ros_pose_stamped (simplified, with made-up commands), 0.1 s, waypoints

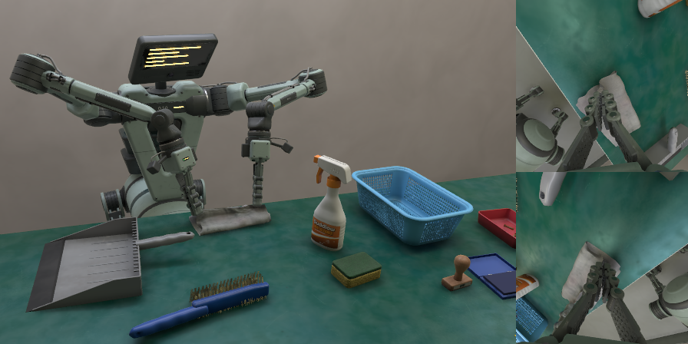R 580 -28 46, 30 24 -92, -89 -28 -36, 1. L 587 146 45, 33 -14 -93, 90 -26 35, 1. Camera 1557 -295 595, -83 38 -40, 40 92 4
right_pose: {position: {x: 0.5804, y: -0.0278, z: 0.0455}, orientation: {x: -0.799, y: 0.569, z: -0.054, w: 0.188}}
right_gripper: {position: 0.0010}
left_pose: {position: {x: 0.5867, y: 0.1461, z: 0.0452}, orientation: {x: 0.789, y: 0.587, z: 0.093, w: 0.155}}
left_gripper: {position: 0.0007}

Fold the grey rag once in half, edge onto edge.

right_pose: {position: {x: 0.5677, y: -0.0279, z: 0.0334}, orientation: {x: -0.822, y: 0.537, z: -0.053, w: 0.181}}
right_gripper: {position: 0.0000}
left_pose: {position: {x: 0.5752, y: 0.1463, z: 0.0336}, orientation: {x: 0.814, y: 0.553, z: 0.090, w: 0.152}}
left_gripper: {position: 0.0000}
